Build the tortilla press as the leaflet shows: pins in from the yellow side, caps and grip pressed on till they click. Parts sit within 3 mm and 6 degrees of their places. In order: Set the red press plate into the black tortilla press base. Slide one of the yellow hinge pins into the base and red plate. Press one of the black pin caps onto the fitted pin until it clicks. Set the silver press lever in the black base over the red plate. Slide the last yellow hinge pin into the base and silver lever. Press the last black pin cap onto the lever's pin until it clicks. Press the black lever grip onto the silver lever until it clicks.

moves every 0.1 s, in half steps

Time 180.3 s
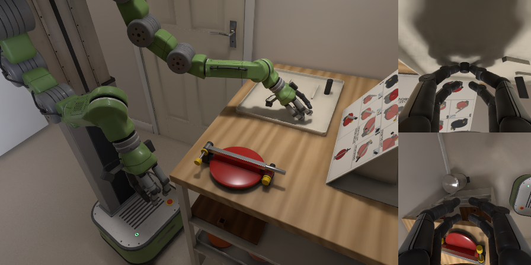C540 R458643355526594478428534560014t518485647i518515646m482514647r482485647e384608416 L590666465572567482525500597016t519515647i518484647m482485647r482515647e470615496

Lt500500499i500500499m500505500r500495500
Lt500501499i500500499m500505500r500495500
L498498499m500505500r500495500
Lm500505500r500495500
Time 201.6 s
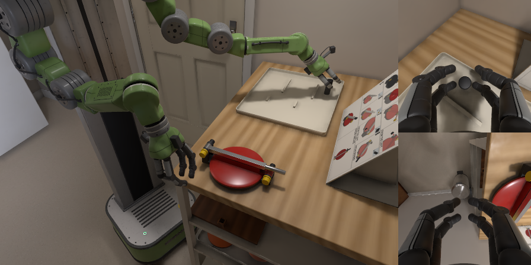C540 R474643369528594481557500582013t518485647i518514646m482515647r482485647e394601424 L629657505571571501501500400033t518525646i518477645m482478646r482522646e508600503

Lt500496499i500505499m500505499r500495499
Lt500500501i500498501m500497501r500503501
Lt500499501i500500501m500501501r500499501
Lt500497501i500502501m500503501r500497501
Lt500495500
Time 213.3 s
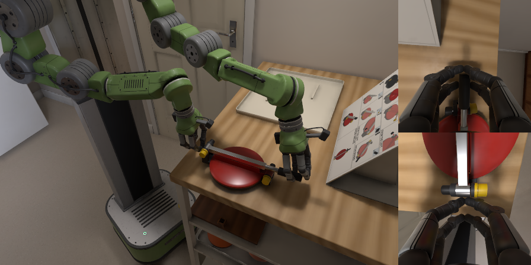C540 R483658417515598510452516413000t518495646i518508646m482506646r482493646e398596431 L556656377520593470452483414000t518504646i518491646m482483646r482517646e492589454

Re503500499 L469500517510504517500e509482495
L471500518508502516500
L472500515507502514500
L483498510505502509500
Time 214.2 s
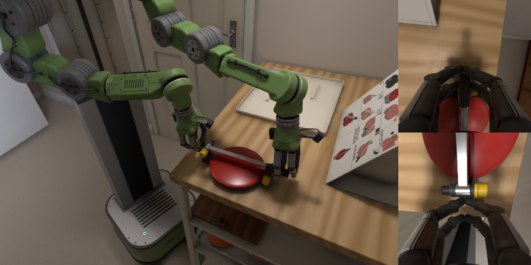C540 R483658417515598510452516413000t518495646i518508646m482506646r482493646e398596431 L549657381507597476452482414000t518504646i518491646m482483646r482517646e494586453

R501498498 L491500505
R506498496 L484502508
R506498496i500497499 L481502509
R508498497t500517490i500477486m500476486r500524486 L483504510
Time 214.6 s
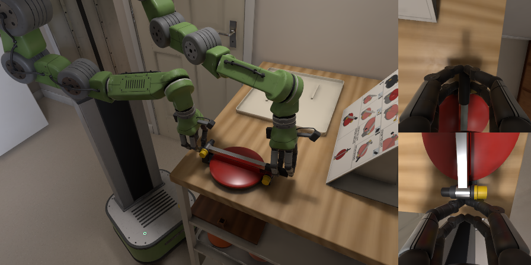C540 R484658417515598510452516413000t518495646i518507646m482506645r482494645e399596430 L547657382508597476452482414000t519504646i518491646m482483646r482517646e492587455

R509498495t501530479i500459468m500459468r500541468 L481506509t500496498i500506497m500507498r500493498
R510496496498502499500t501537470i500452454m500453454r500548454 L478508511
R511494494t501536471i500453455m500453455r500547455 L478510511
R514492493t501535472i500453456r500547456 L478510511t499495498
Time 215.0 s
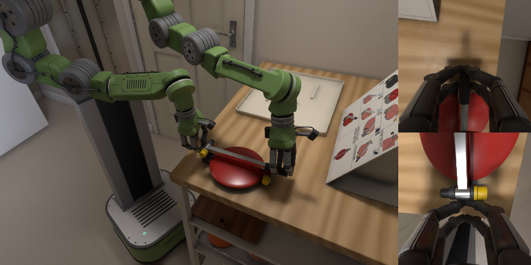C540 R484659417514599509452515414000t517498644i518506644m482504644r482496644e400596430 L547656382508596475452482414000t520504646i518491646m482483646r482517646e491588456

Rm500453456 Lt499496498i500506497
Lt499495498i500507497
Rt501536472i500452456 L478512511
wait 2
R506492496e508506497 L482512508
R500492500t502535473i500452457m500453457r500547457e501508498 L487512505
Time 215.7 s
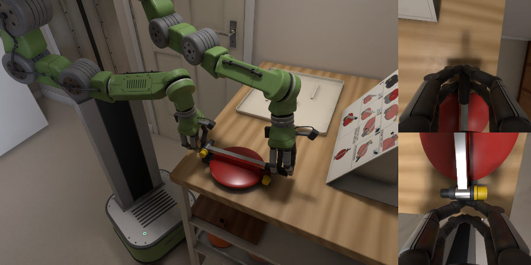C540 R484659417514599509451515414000t517498644i518507645m482504644r482496644e400597431 L547657383508597475452482414000t520504646i518491646m482483646r482517646e491589456

R495494502t502525482i500461471m500463471r500538471e498506499 L490508502
R491494505t501505495i500485492m500487492r500513492e496504500 L495506502e502500496
R491496505t500489501i500506501m500508501r500492501e497504501 L496506500e507492494
R491498505t500488502i500509502m500510502r500490502 L496506500e505494493
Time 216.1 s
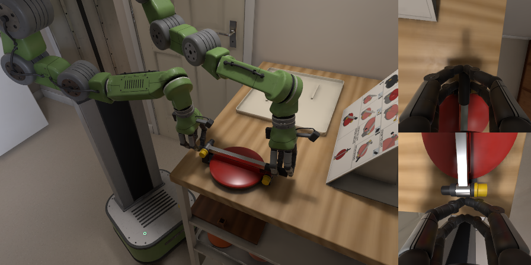C540 R483658418515598509452515414000t518494644i518506645m482506645r482494645e398598431 L547657382507597476452482414000t519504646i518491646m482483646r482517646e492588455

R495500502i500509502 L497506501
hold
hold
hold
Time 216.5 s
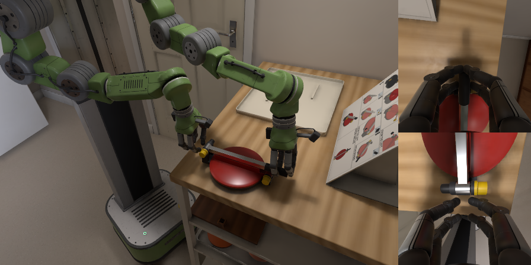C540 R482658418515598509452515414014t518485647i518515647m482514647r482486647e398598431 L547657382507597476452482414000t519504646i518491646m482483646r482517646e492588455

L497498501
hold
hold
L497500501
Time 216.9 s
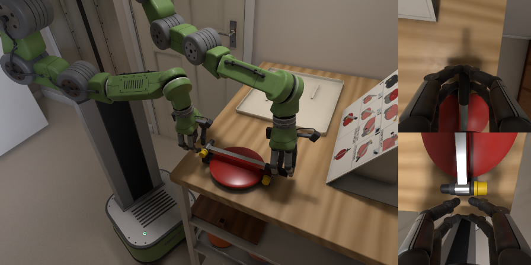C540 R482658418515598509452515414014t518485647i518515647m482514647r482485647e398598431 L547657382507597476452482414000t519504646i518491646m482483646r482517646e492588455

hold
R497492503 Lt499496499m500506498r500494498
R492472503e498496499 Lt499505500i500498499m500501499r500500499
R486448497t500496500i500504500m500504500r500496500e496500498 Lt499518501i500487501m500493500r500508500e501498498
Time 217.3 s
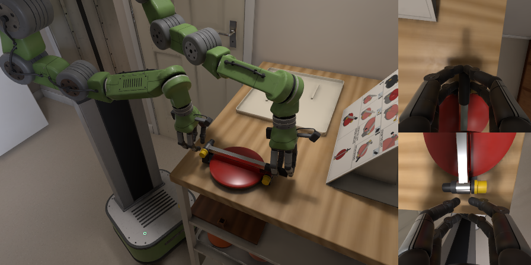C540 R482656418515598509452515414014t518485647i518515647m482514647r482485647e397598431 L547657382507597476452482414000t519504646i518491646m482482646r482517646e492588455

R478430474498500499500t500491500i500509500m500510500r500490500e496502494 Lt500524501i500480501m500489501r500511501e501496498
R471418449496500498500t500486500i500514500m500515500r500485500 Lt500522500i500480501m500489501r500511501
R467418434494500498500t500484500i500517500m500518500r500483500 Lt500511499i500489500r500506500
R467426434494502498500t500483500i500518500m500518500r500482500 Lt500503500i500496500m500497500
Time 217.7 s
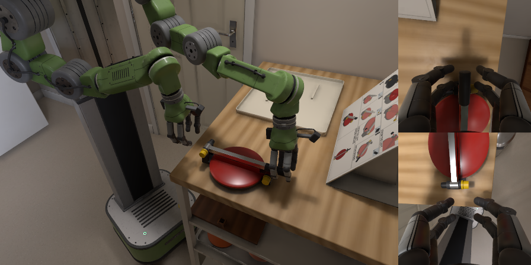C540 R477639408517598506452514413041t518471647i518528647m482528647r482472647e395595430 L547657382507597476452482414042t518530647i518471647m482472647r482528647e492587455

R472444447496502500500t500486500i500515500m500515500r500485500
R483464467 Lt500499500
R493484486
R497496497498500499500
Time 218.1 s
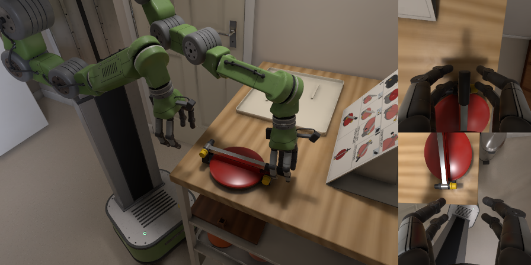C540 R473631400517598504451512414069t518457647i518542647m482542647r482458647e395594428 L547657382507597476452483414043t518529647i518471647m482471647r482529646e492587455

R497498501
hold
hold
hold
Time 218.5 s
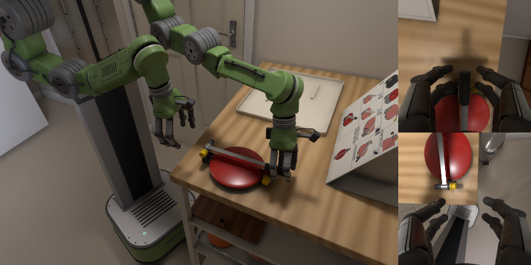C540 R473631400518598504451512413070t518457647i518543647m482543647r482457647e395594428 L547657382507597476452482414042t518529647i518471647m482471647r482529646e492587455

L497484501
L497464503t500503500i500498500m500497500r500503500
L489440511500500496500t500509500i500492500m500492500r500509500e486496512
L484420517497498492500t500513500i500487500m500487500r500514500e476498521
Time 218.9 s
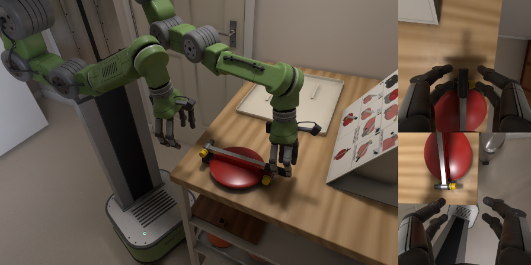C540 R473631400518598504451512413070t518457647i518543647m482543647r482457647e395594428 L547650383508597476452483414048t518532647i518468647m482468647r482532646e490586456

L480414522496498490500e470496526
L477418525496498488500t500506500e470498526
R497500501 L478438521498498490500
L486458514498498495500
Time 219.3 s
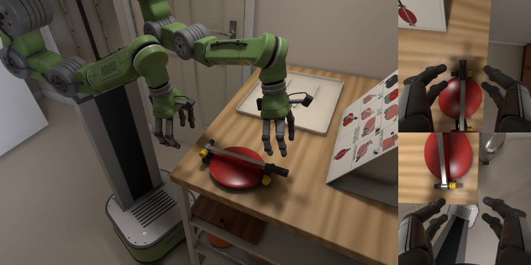C540 R472631400518598504451512413070t518457647i518543647m482543647r482457647e394593428 L543633388517595473452484414069t518543647i518458647m482458647r482543646e483586463

L493480506
L499494502
L500498500501500498500
hold
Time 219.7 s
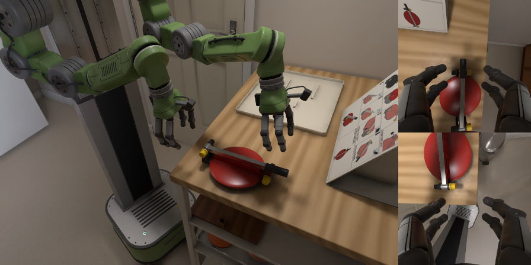C540 R473631400518598504451512413070t518457647i518543647m482543647r482457647e395593428 L543631388518595473452485414069t518543647i518458647m482458647r482543646e482586463

L497496503500500500500
hold
L497498501
hold
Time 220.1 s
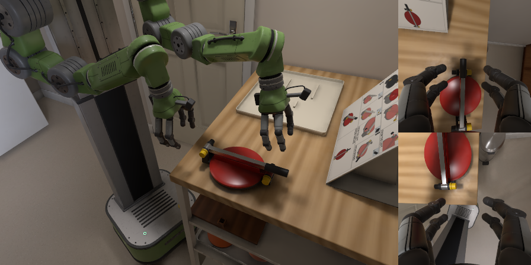C540 R473631400518598504451512413070t518457647i518543647m482543647r482457647e394593428 L542630388518595473452485414069t518543647i518458647m482458647r482543646e482586463

hold
hold
hold
hold
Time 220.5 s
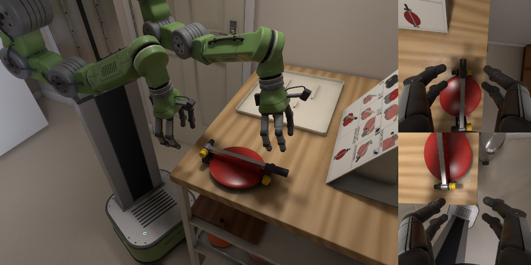C540 R473631400518598504451512413070t518457647i518543647m482543647r482457647e395593428 L542631388518595473452485414069t518543647i518458647m482458647r482543646e482586463

hold
hold
hold
hold
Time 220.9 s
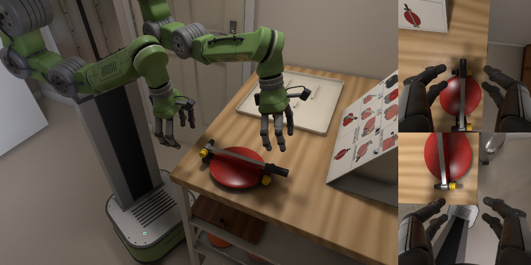C540 R473631400518598504451512413070t518457647i518543647m482543647r482457647e394593428 L542631388518595473452485414069t518543647i518458647m482458647r482543646e482586463

done
